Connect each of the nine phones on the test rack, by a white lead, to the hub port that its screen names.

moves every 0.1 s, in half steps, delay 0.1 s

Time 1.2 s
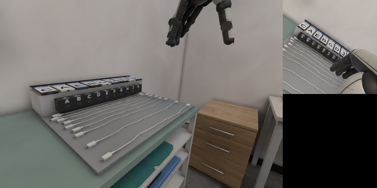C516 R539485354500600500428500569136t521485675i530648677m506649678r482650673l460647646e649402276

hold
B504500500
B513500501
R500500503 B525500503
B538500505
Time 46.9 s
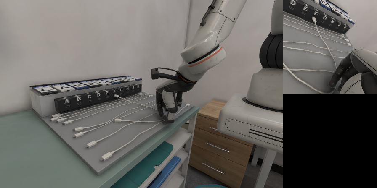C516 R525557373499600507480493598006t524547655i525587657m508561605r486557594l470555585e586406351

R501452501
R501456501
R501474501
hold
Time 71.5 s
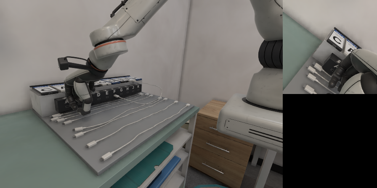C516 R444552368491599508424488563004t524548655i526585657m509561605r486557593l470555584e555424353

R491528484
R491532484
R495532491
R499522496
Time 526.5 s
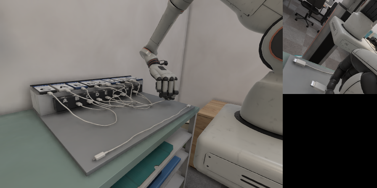C516 R536552416507599486548484414000t525558654i527576657m509562596r486558586l469557578e550430379

R482472487500484500500
R467466482500476500500
R448462477500470500500
R434462474500466500500m500500501
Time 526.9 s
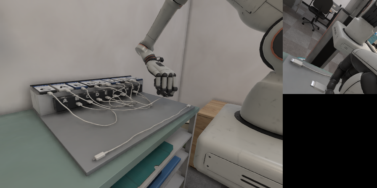C516 R531546413509599487560484422000t525558654i527576657m509562597r486558587l470557578e546427373

R424464475500464500500m500500502r500500501l500499501
R420468476500464500500
R417470476500466500500r500500501l501499502
R417472470501466501500m500500501r500500501l501500501
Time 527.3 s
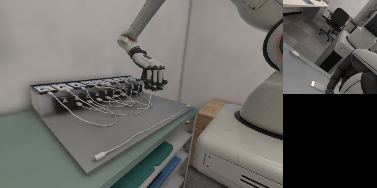C516 R516539409512599490577485438000t525558654i527576657m509562599r486558588l469556579e539426367

R421478465500464503500
R424486456500464503500t500504498
R425494449500464500500i500495498
R428500444500464500500t501505497i501495497m500500499r500500499l500500499
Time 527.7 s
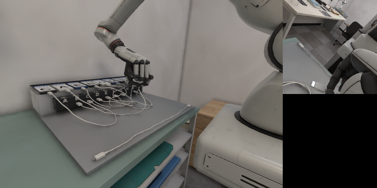C516 R496534400513599493592485464000t525558654i527576657m509562599r486558589l470556580e528428357

R428502441500464503500i501494497
R431502441500466503500t501506497i501493497r500500498
R433500443500466503500t501507497m500500499
R433502440498464504500t501508496i502493496m500500498l501501499
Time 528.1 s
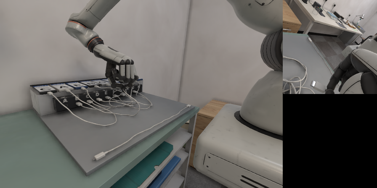C516 R480535388515599497598485491000t525557654i526575657m509562598r486558587l469556579e521430348

R436508437498464504500t501509496i502492496r500501499
R444516437499464501500t501509495i502491495r500501498l501501499
R453524435499464501500t501510495m500500499l500500499
R460530431498466504500i501490494m500500499l500500499
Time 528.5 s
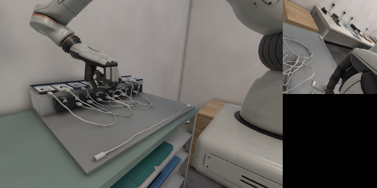C516 R466537374515599500597486519000t525558655i527575657m509562597r486559586l470557578e514434337

R463536434498466504500t501511494i502489494m500500498l500500499
R464536441498464504500t501512494r499500499
R459534465500464503500t501510495i502490495
R454528489499468501500t500511494i500490494
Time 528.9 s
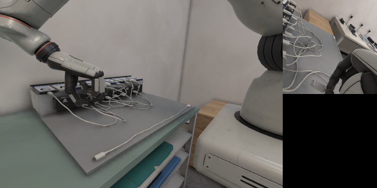C516 R458544362513599503590487541000t526558655i528575657m510562595r486559585l469557577e512436330

R449524512497474503500i500489493l501500499
R448520529498480504500t501512493i502488493r500501499
R455516531500486503500t502513493m500501499
R461512526i503487493r500501499
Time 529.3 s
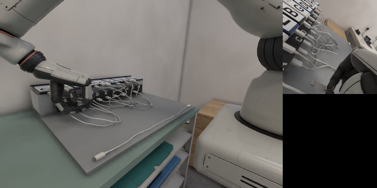C516 R445551364512599505579487560000t525558655i527575657m510562595r486559584l469557576e505445328

R473506517500498503500t501514493i501486492l500501499
R485502514t500515492m500500499r500501499
R496500507i499486491m500500498r500501498l500501499
Rt499513493i498488493m500501497r500501497l500501498
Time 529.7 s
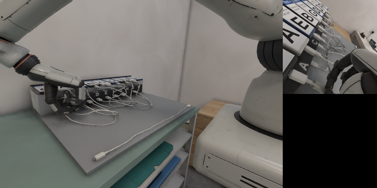C516 R440553367512599505578487561000t527558655i531575658m510563593r486560583l469558575e503450329

Rt499510495i498491495m500501497r500501497l500501497
Ri502491495m500501497
Rr499501498
hold
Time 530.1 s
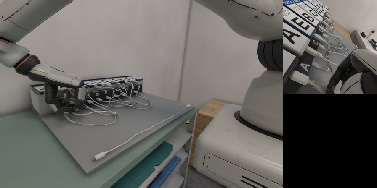C516 R439553367511599505578488561000t524558655i527575657m510564590r486561580l469560572e503449329

R504498502
hold
Ri501490494
hold
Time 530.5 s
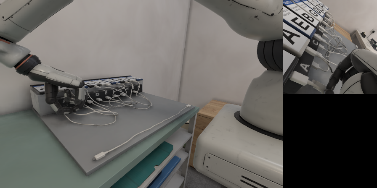C516 R440553367511599505578488561000t525558655i527575658m510564589r485561579l468560572e503449329

hold
R503496503497498506500
R501496504493496510500
R503496506488492514500t501511494
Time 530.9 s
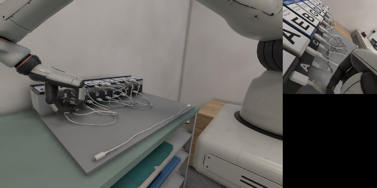C516 R439553368509600504578491562000t524558655i526575657m510564589r485561579l468560572e504446330

R503496509485490519500t502513493i503488493
R501494510481490523500t502515492i503486492
R500494508481490523500t502516491i503484490
R500494506487492518500t501518489i501482488
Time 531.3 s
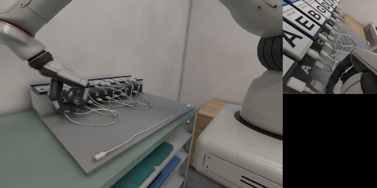C516 R439553369496600494574507567000t526558656i529575658m510564589r485561579l468560572e510438332

R501494504491496511500t502520488i502481487
R503496503
Rt503518489i504482489
Rt502514492i503486492m500500499r500501499l500500499
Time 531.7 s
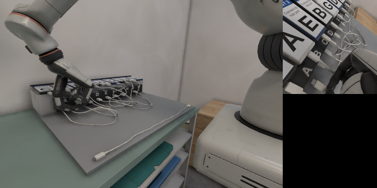C516 R438552369488598486570518569000t524559655i526575657m510564589r485561579l468560572e515433334

Rt501510495i502490495r500501498
R503498500499500501500r500501499
R501496504491500508500l501500500
R498496510487500515500i502490494r500500501
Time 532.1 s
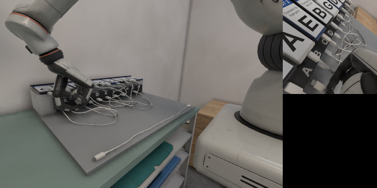C516 R438552369487598485570520569000t524558656i526575658m510564588r485562578l468560571e516432335

R497494511490500512500t501511493i502489493m500500501l501500501
R496496507t502513492i503487492
R493496507t502512493i503488493
R496498507t501510494i501490494
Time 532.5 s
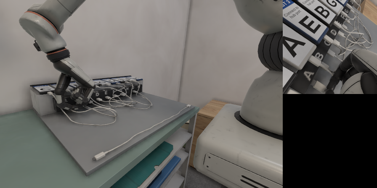C516 R436552371481596479568528567000t526558656i529575658m510564589r486562579l468560572e517431337

R497498508499496501500i499490494
R498498510497492506500t500513493i500488493
R498500510498492507500t502512494i502489494
R494498514500494506500t502514492i502487492
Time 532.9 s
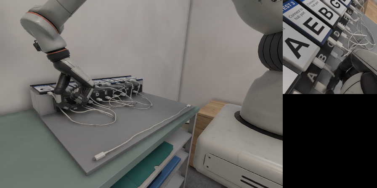C516 R435552372480595477565530569000t524558656i527575658m510564589r486562579l468560572e518430337

R488496514t502515491i503486491
R485494516t503517490i504484490
R484492518t504519488i504482488
R482492519t504521487i504480487
